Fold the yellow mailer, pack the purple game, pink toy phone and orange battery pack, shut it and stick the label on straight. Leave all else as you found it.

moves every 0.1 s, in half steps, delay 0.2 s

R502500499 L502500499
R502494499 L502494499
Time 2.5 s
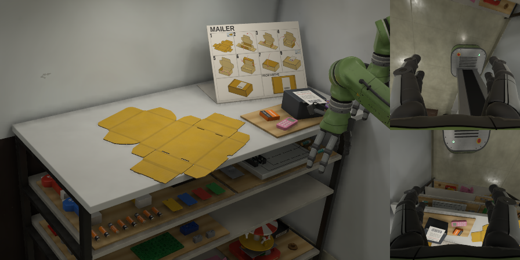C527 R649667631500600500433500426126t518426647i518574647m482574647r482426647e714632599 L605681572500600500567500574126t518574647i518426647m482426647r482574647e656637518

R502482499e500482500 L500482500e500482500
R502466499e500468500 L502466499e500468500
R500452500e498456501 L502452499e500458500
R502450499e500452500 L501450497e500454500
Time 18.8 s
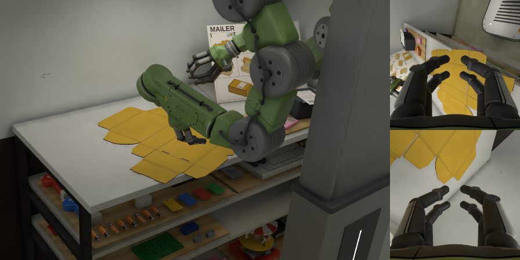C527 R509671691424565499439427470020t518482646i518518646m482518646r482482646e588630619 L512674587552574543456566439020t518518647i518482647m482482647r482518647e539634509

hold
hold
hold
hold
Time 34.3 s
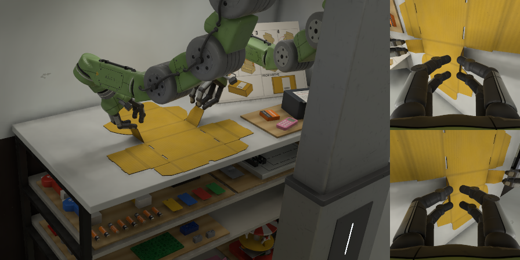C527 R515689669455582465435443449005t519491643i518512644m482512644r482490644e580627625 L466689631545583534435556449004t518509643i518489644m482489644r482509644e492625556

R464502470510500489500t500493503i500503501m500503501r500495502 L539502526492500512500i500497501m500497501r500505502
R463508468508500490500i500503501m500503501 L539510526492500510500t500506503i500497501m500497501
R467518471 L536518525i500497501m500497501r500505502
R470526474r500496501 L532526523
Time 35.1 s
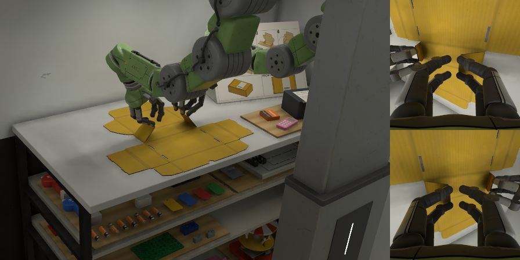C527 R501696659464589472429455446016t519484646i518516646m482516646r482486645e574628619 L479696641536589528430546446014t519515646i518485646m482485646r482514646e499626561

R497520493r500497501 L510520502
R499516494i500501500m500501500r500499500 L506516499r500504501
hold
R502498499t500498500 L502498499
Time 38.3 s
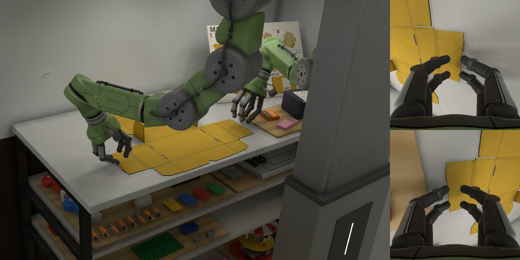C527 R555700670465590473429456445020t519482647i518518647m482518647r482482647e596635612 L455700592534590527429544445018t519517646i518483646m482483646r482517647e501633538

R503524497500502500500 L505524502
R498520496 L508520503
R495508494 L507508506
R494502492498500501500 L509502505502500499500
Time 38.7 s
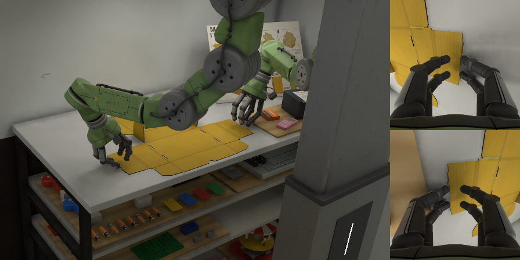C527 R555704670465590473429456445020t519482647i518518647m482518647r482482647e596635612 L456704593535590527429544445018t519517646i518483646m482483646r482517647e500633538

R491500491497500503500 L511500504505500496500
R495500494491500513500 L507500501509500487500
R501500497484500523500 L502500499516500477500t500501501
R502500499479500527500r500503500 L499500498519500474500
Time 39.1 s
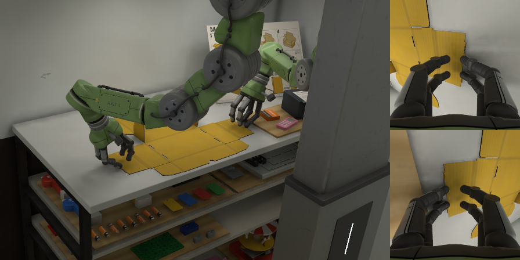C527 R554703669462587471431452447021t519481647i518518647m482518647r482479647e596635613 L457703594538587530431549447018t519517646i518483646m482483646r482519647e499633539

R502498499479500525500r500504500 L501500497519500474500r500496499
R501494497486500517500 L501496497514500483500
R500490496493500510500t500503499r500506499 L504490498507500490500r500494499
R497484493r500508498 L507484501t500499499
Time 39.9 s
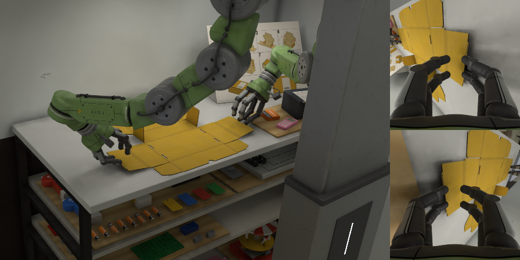C527 R554697669447575460441433454021t518481647i518518647m482518647r482477648e598632620 L457697594552575541441566454020t518519647i518483646m482483646r482523648e493630538

R482482484494498505500t501503499r500512497e497502495 L519482513504500494500t500496499r500487497
R480484481r500512497 L524484513504500494500r500487497e509504500
R480488481r500512498 L525488515r500487497e512508501
R484496483500498500500t501498501 L521498512499502498500
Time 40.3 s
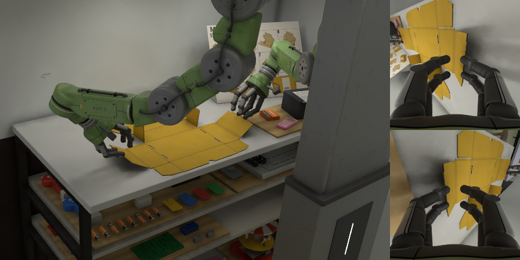C527 R552693667446573459442432455016t518486645i518518647m482518647r482481646e598633618 L458693595553573542442568455015t518514645i518483646m482483646r482518646e494630538

R491506489503500497500 L514506507497502503500t500504502
R503516497505500491500t500493503 L501516497494502507500t500507503r500496500
R513524505508498488500t500491503r500502501 L491524489492500510500t500508504r500504502
R520530510510498484500t501491503r500501501 L484530485487500515500t500507503r500508502
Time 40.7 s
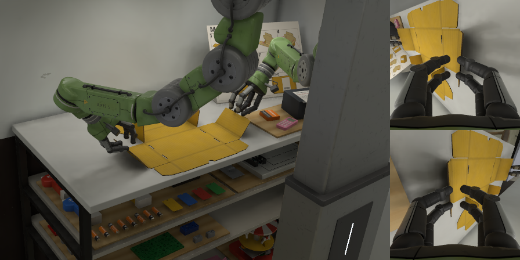C527 R551692667449577462439436454014t518488644i518518647m482518647r482487645e598633616 L459692596551576540439564454014t518513645i518483646m482483646r482509644e496631538

R526526508514500483500t501495502r500495502 L485526478487500519500t500503501
R542510485513500485500t500500501r500494501 L504510456490500516500t500500499r500505501
R552496456509500491500t499502499r500494501 L531496437493500510500t500498499
R537492428506500493500 L561494446494500507500
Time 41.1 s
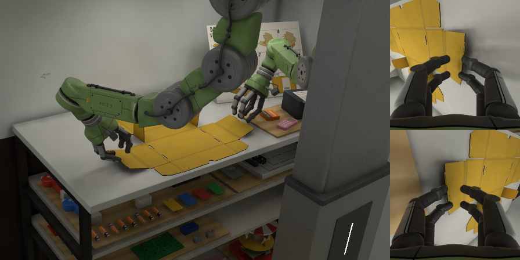C527 R557698668458585468432447448023t519479648i518518647m482518647r482485646e598635612 L457698590542585532433553448020t518520647i518483646m482483646r482516646e500633536

R510496412506500493500t500502499 L582496469494500507500
R488502407506498493500 L593500488494500507500
R474506411504498494500 L593506501494500507500
R467514429500500496500 L578514512
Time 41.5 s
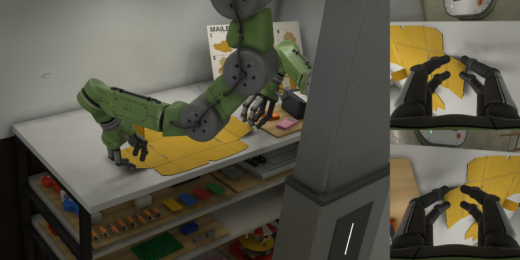C527 R561697650463589473430454446020t518482647i518518647m482518647r482482647e602639593 L473697582536589529430546446018t518518647i518483646m482483646r482517646e518636528

R467520447499500498500 L559520519
R480514472500500500500 L533514514
R494504492 L512506503500500500500
L502500499500500500500
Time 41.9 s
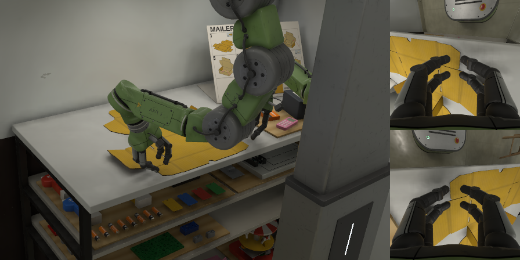C527 R555700639466590474429457445020t519482647i518518647m482518647r482482647e604639583 L486700585535590527429544445018t518518647i518483646m482483646r482517646e526636524

R501500497
R501502497 L501500497
R501512497 L503512501
R498522496 L503520503
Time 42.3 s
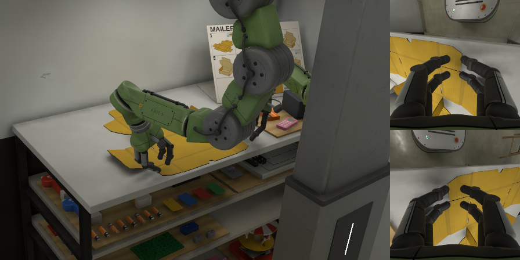C527 R555700638465590473429456445020t519482647i518518647m482518647r482482647e604639583 L486701585535590527429544445018t518518647i518483646m482483646r482517646e526636523

R496518495 L504516505
R493508494 L507508506
R494502492 L509502505502500499500
R494500492497500503500 L511500504505500496500
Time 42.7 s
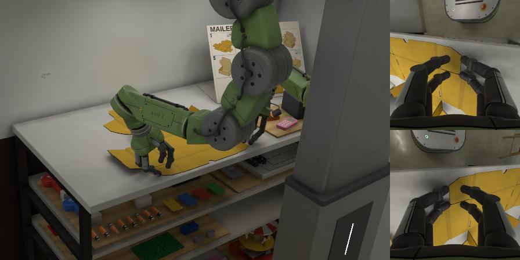C527 R553704638465590473429456445019t519483646i518518647m482518647r482482647e604640583 L487704587535590527429544445018t518517646i518483646m482483646r482517646e526637524

R497500493489500514500t500498501 L507500501509500487500
R500500496482500524500 L504500498516500477500
R504502498479500527500r500504499 L501500497521500473500r500496500
R502500499480500524500 L501500497519502474500
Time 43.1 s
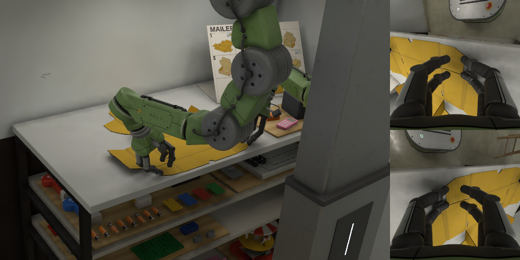C527 R553703637455583466434444449021t519481647i518518647m482518647r482478647e604640585 L487703587544583534434556449019t518518647i518483646m482483646r482521647e524637525

R498496496486500517500t500501500r500505499 L504496498514502483500r500494499
R497492495492500510500r500507499 L505492502507500490500t500498500r500492499
R497488493t500502499 L508488503r500491498
R493484490t500504499r500510498 L511484504t500496499r500489498
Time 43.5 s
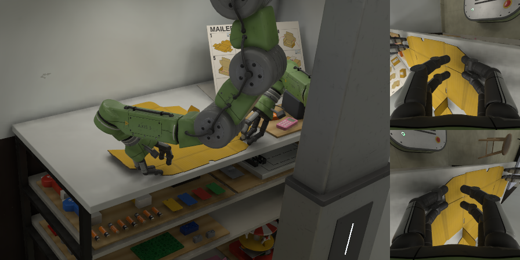C527 R553702638448575460440434454023t519479648i518518647m482518647r482476648e603640589 L487702587552575540440566454021t518520647i518483646m482483646r482523648e521637527

R492482488r500512498 L513482505r500488497
R490482487t500505498r500513497 L516482506t500495499r500486497
R487484486t500505498r500515497 L518484510t500495498r500485496
R484484483t500506498r500516496 L520484510t500495498r500485496
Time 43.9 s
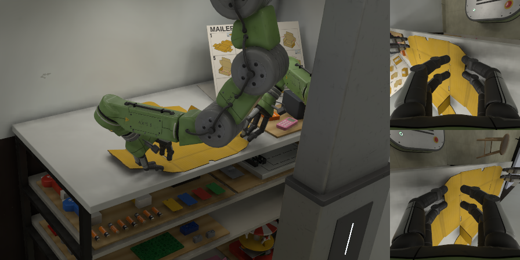C527 R553697637448576461440434454023t519479647i518518647m482518647r482476648e603639588 L487697587551576540440565454020t518519647i518483646m482483646r482523648e522636526

R480484481498498501500r500516496 L524484513r500484496
R477486478498498501500r500515497 L527486516501502497500r500486497
R474488477501498497500 L528490518496502502500
R471488476503500492500t500496502r500500501 L526488519493500508500t501504502r500500501
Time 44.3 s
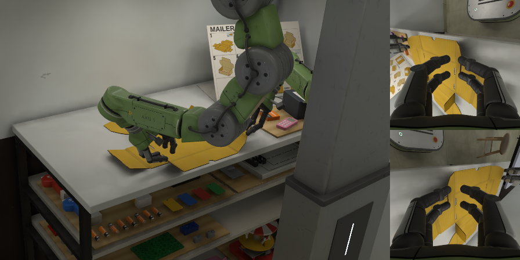C527 R550693635448576462439436453014t519488644i518518647m482518647r482489644e603638586 L490693589551576540440565454013t518512644i518483646m482483646r482508643e524635525

R470490474507500490500t499493504r500492502 L529488520492500510500t500506503r500504502
R470490472510500489500t499491505r500490503 L532490521492500512500t500508504r500507503
R468494473511500486500t499489505r500489503 L534492522491500513500t500509504r500508503
R465500472509500487500t500488505r500490503 L535498523489500514500t500509504r500509503
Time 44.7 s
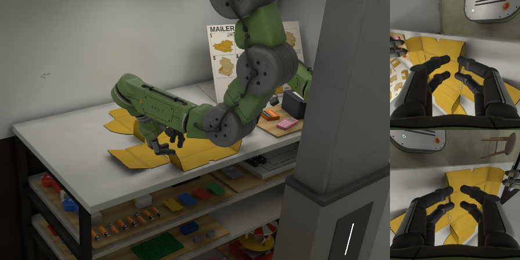C527 R544689630456584467434445449013t518489644i518518647m482518647r482488645e605638582 L496689594543583534434555450013t518512645i518483646m482483646r482509645e527634523

R464508470508500490500t500488505r500490503 L537506527490500511500t500509503r500509502
R464516470508500490500t500487505r500490503 L537512527491500509500t500501500r500510503
R468524473t500486505r500489503 L533518524t500497499r500512504
R472532478t500485505r500489503 L532526523r500514504
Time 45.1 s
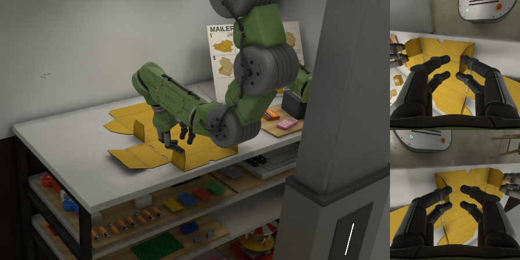C527 R537689625463589472430454446015t518487645i518518647m482518647r482486645e606637581 L503690599537589528429546446022t518521648i518483646m482483646r482509644e528634521

R478540481t500484504r500488503 L527532521500498500500r500510503
R477534484r500501500 L522532519r500502500
R487532486t500505498r500504499 L518530511r500497499
R493528490t500509498r500506499 L513528505t500499499r500496498
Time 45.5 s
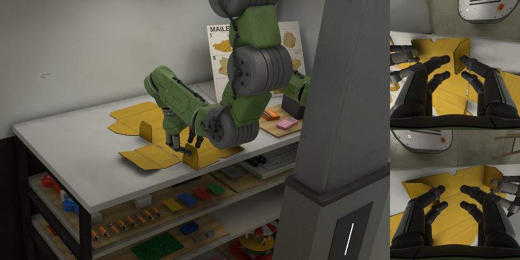C527 R531696621464589472429455446030t518472649i518518647m482518647r482476648e606639582 L509696603536589527429545445019t518518647i518483646m482483646r482522648e527636521

R495522494t500508498r500504499 L507524501r500496499
R497518495t500504499 L504518500
Rt500502499
R502498499 L500498500
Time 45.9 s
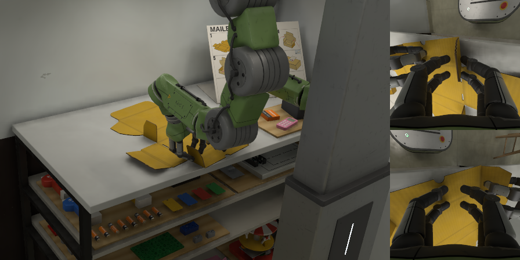C527 R530702619464589472429455446021t518481647i518518647m482518647r482482647e606639582 L511702604536589528429545446018t518517646i518483646m482483646r482517647e527636521

R508478503 L496478495
R513460509 L488458488
R523454516e501500497 L478452481
R532456521e499500498 L471456476
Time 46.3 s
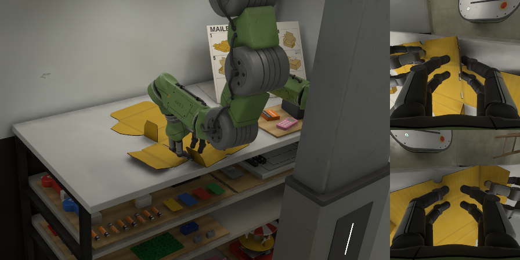C527 R532696621464589472429454446020t518482647i518518647m482518647r482482647e606639581 L508696603536589528429546446018t518517646i518483646m482483646r482517647e528636521

R536462525e497498499 L465462472e501496502
R539466528 L462466469e500500504
R543466531495500504500 L458466466502502495500
R541464532494500507500 L459464468505502491500
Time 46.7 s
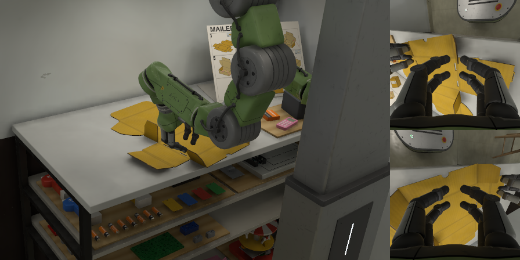C527 R539689626463589472430454446020t518482647i518518647m482518647r482482647e606638581 L502689598536589528430546446018t518517646i518483646m482483646r482517647e528635521

R527476521495500504500 L475478479504500494500
L492492493
hold
hold
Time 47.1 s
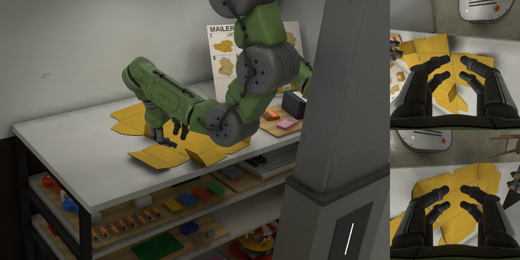C527 R545684631460587470431450447020t518482647i518518647m482518647r482482647e605637582 L496684593540587531431550447018t518517646i518483646m482483646r482517647e528634522

hold
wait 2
Le501514497
Re500498500 Le500526500
hold
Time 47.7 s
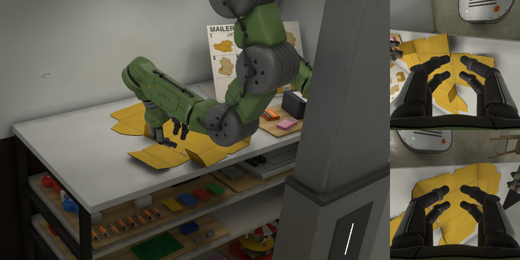C527 R544684631460587470431450447020t518482647i518518647m482518647r482482647e605637582 L496684593540587530431550447018t518517646i518483646m482483646r482517647e528634522

hold
hold
hold
hold
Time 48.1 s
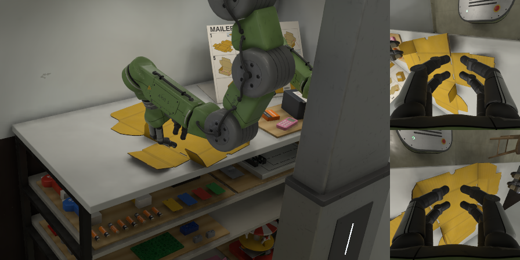C527 R544684631460587470431450447020t518482647i518518647m482518647r482482647e605637582 L496684593540587530431550447018t518517646i518483646m482483646r482517647e527637522

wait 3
R515496524500490500500e488486521 Le502488499
R532496549500480500500 L505500497502498499500
R538498564500478500500 L524508495504488498500
R541502565500478500500 L543518493506480495500
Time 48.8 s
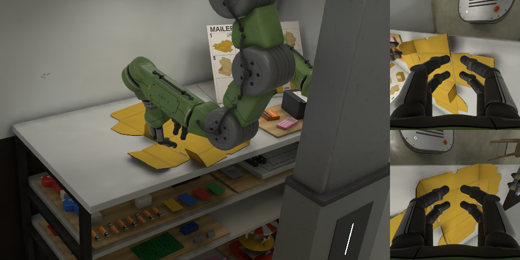C527 R549683637463586466437450441020t518482647i518518647m482518647r482482647e603635587 L497684593540586532433551446018t518517646i518483646m482483646r482517647e528635522

R540510554499486503500 L551520496507478492500
R535524537495494504500 L548522500507480492500
R518532516492500506500 L536528507508488494500
R499530498489500509500 L525530515506496495500
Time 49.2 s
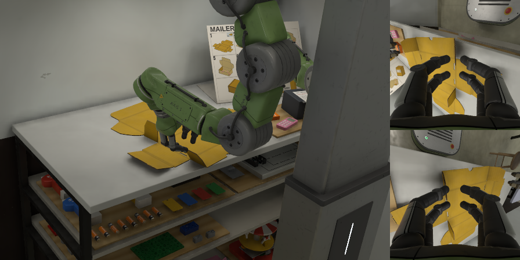C527 R556686648464585461443447437020t518482647i518518647m482518647r482482647e600634598 L506688593538583541443556440018t518517646i518483646m482483646r482517647e536635513

R489518485491500509500 L517516518506498495500
R485502483494500505500 L516500517505500496500
R488496484502500499500 L520488519499500503500
R492496488512500492500 L523484522493500508500
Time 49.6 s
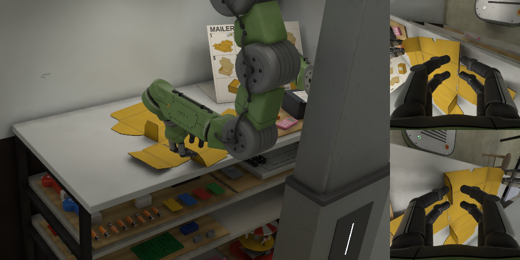C527 R554690646460579454447439441020t518482647i518518647m482518647r482482647e600634600 L511692598541580545446560441018t518517646i518483646m482483646r482517647e536636512

R487494482515500489500 L527486525488500512500
R479494472514502487500 L528492527488500512500
R472498469513502490500 L529498530489500509500
R472504467509500491500 L528506531491500509500
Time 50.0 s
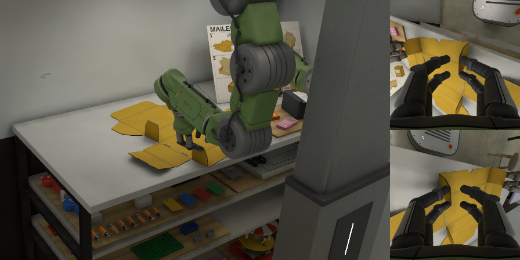C527 R551689642466586462442449436020t518482647i518518647m482518647r482482647e600635594 L516690603534586538442551437018t518517646i518483646m482483646r482517647e532636512

R472514467505500496500 L527514529494500505500
R475522470502500499500 L526520528
R479528474 L523528522
R484532479 L519532518
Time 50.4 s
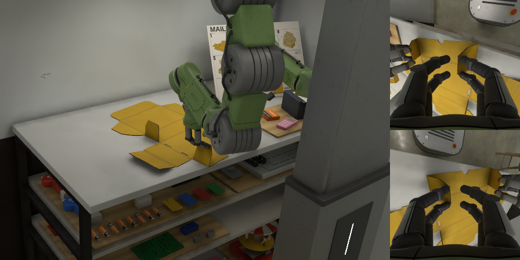C527 R545693636470589466440455434020t518482647i518518647m482518647r482482647e601636589 L522693610530589533440545434018t518517646i518483646m482483646r482517647e528637516

R488532484 L514532511
R492530488 L510530507
R495524494 L506524504r500501500
R498516496 L503516501
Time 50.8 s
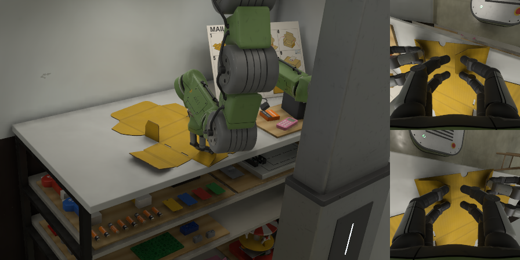C527 R542700632470589466440455434020t518482647i518518647m482518647r482482647e601638588 L525700613530589533440545434018t518517646i518483646m482483646r482516646e527638518

R500508496 L502508499
R503502497 L501500497t500501501
R507482501t500498501 L497480493
R512462508 L490460487
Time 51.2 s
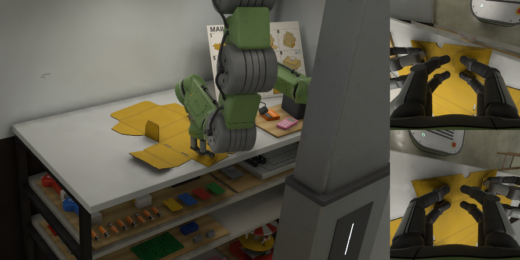C527 R542701632469589467440455434018t518484646i518518647m482518647r482483646e601638588 L525702613530589533440545434017t518516646i518483646m482483646r482517646e527638519

R517452518t500498501 L482452480
R525456526 L478456471
R532462531t500499500 L473462464
R533466533501500497500t500501500 L469466466498500501500
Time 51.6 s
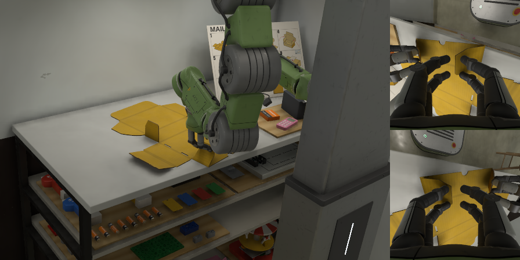C527 R545693636469589467440455434021t518481647i518518647m482518647r482482647e601636589 L521693609530589534440545434018t518517647i518483646m482483646r482517646e528637515

R525466526509500491500 L476466471491500509500
R515466517517500484500 L485466481483500516500
R508476507514500487500 L491476491486500513500
hold
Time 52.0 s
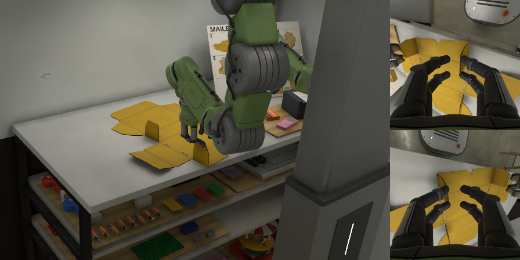C527 R551685642475593473437463432020t518482647i518518647m482518647r482482647e601634590 L516685603525593528438538432018t518518647i518483646m482483646r482517646e529635514

hold
hold
hold
R502502499509498491500t500498500i500502500m500502500r500498500 L504504498489500509500t500503499i500497500m500497500r500503500
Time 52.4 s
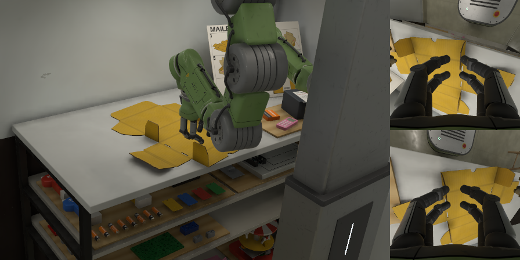C527 R551684643477594475437466431020t518482647i518518647m482518647r482482647e601634590 L515684603523594526437535431018t518518647i518483646m482483646r482517646e529635515

R503506501520498482500t500495500i500505500m500505500r500495500 L506506499480500518500t500505499i500494500m500494500r500506500
R505508502523498478500r500495500 L506508499477498522500t500505500
R505508502524498480500 L504508498479498521500
R505514502522500481500 L504514500480500518500
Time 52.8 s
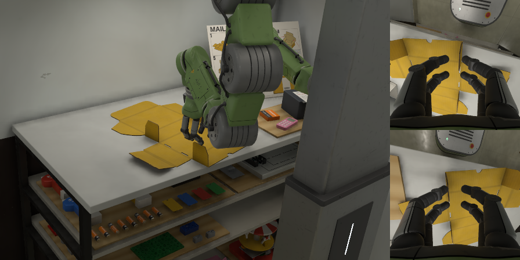C527 R552686643488598486435481427028t518478647i518522647m482522647r482479647e601635588 L516686603512598514434519427027t518522646i518479646m482479646r482522646e526634519

R505520502519500485500 L504520500482500517500
R504528500513500490500 L504528498488498512500
R502534499506500495500 L503534497494498505500
R501536497 L502536499
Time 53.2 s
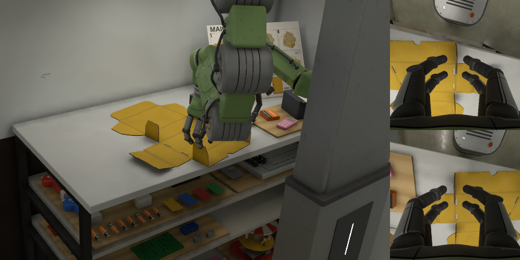C527 R554691645499600499434499425030t518477647i518523647m482523647r482477647e602637586 L516691602500600501434501425030t518523647i518477646m482477646r482523646e525634525

R501532497 L501534497
R501520497 L501520497
hold
hold
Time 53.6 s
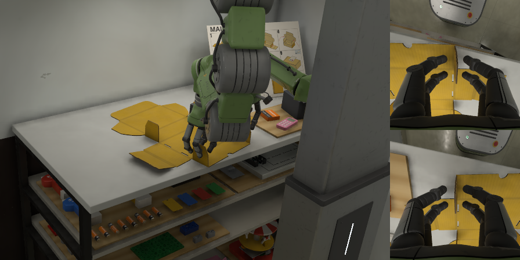C527 R554697645500600500434500425030t518477647i518523647m482523647r482477647e603638585 L516697602500600500434500425030t518523647i518477646m482477646r482523646e525635526

hold
Rt500504500i500497500m500497500r500503500 Lt500497500i500502500m500502500r500498500
Rt500506500i500495500m500495500r500505500 Lt500495500i500504500m500504500r500496500
Rt500506500i500495500m500495500r500505500 Lt500495500r500496500
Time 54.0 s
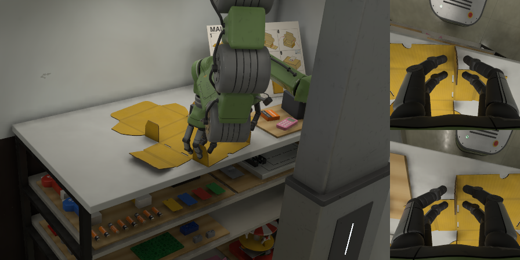C527 R554697644500600500434500425028t518478647i518523647m482523647r482478647e603638585 L517697602500600500434500425029t518522647i518477646m482477646r482523646e525635525

Rt500506500i500495500m500495500r500505500 L499498498t500495500i500504500m500504500r500496500
Rt500506500i500495500m500495500r500505500 Lt500495500i500504500m500504500r500496500
Rt500506500i500495500m500495500r500505500 Lt500495500i500504500m500504500r500496500
Rt500506500i500495500m500495500r500505500 Lt500495500i500504500m500504500r500496500
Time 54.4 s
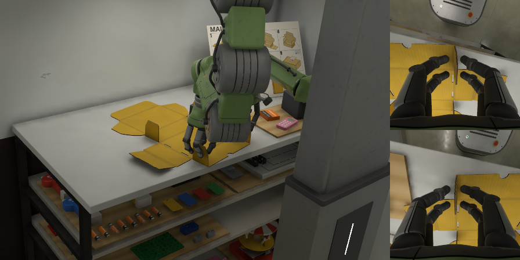C527 R554697645500600500434500425014t518486647i518516647m482516647r482484647e603638585 L516697602500600500434500425017t518516647i518482646m482482646r482518646e525635525

Rt500506500i500495500m500495500r500505500 Lt500495500i500504500m500504500r500496500
Rt500506500i500495500m500495500r500505500 Lt500495500i500504500m500504500r500496500
Ri500494500m500494500r500505500 Lt500495500i500504500m500504500r500496500
Rt500501500i500497500m500497500r500506500 Lt500495500i500504500m500504500r500496500
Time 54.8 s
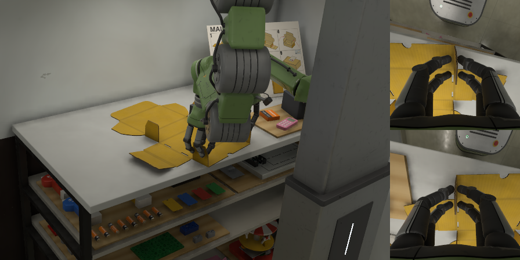C527 R554697645500600500434500425001t518493647i518511647m482511647r482489647e603638585 L516697602500600500434500425006t518509647i518487646m482487646r482513646e525635525

Rt500504498i500497499m500497499r500502499 Li500504500m500504500r500496500
Rt500508496i500493496m500493496r500505497 Lt500500499i500505500m500505500r500495500
Rt500511495i500488494m500488494r500510495 Lt500500499i500499500m500499500r500495500
Rt500512494i500486493m500486493r500511494 Li500499500m500499500r500495500
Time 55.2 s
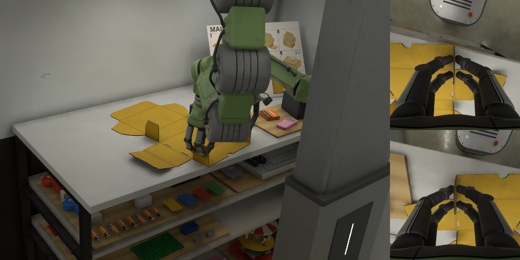C527 R554697644500600500434500425000t518494647i518509647m482509647r482493646e603638585 L516697602500600500434500425001t518507647i518490647m482490647r482509646e525635525

Lt500494498i500505498m500505498r500497498
Rt500511495r500510495 Lt500491496i500512495m500512495r500492495
Rm500487494 Lt500490496i500515494m500515494r500489494
hold
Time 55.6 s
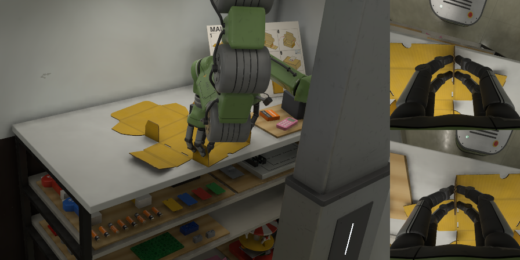C527 R554697644500600500434500425000t518495647i518509646m482509646r482494645e603638585 L516697602500600500434500425000t518506646i518491646m482491646r482506646e525635525

hold
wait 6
R497498493500502500500 L493500494500502500500
R491498484500504500500r500509496 L484500490500506500500
R483498473502508499500 L473500484500508500500
